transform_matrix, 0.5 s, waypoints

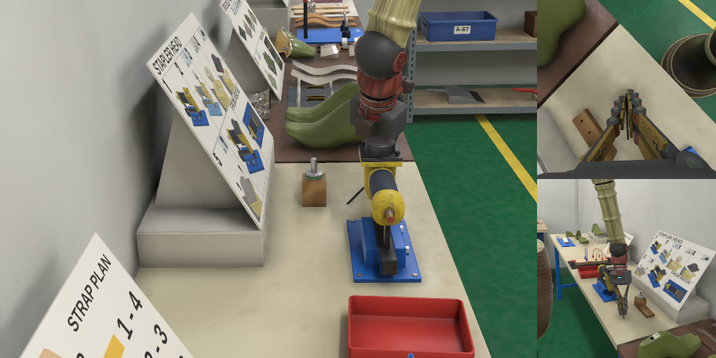R 488 -86 833, -2 -37 -93, -79 58 -21, 3. Base. Camera 583 1171 1355, 8 -92 -39, -100 -7 -3
matrix: -0.615 -0.789 -0.021 0.488 -0.726 0.576 -0.374 -0.086 0.308 -0.215 -0.927 0.833; gripper: 0.003
base: 0.000 0.000 0.000

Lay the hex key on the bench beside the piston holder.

matrix: -0.614 -0.789 -0.022 0.488 -0.726 0.576 -0.376 -0.087 0.309 -0.215 -0.927 0.837; gripper: 0.042
